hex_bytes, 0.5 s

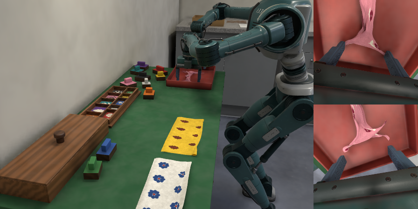R 214 449 1585, -1 100 -1, -91 0 41, 98. L 156 471 1381, 0 100 1, 97 0 -26, 92. Base. Camera 490, 0 40 92, 100 0 0

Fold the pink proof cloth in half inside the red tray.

81380474080E7EEBE938A80080080080080080025B800800800
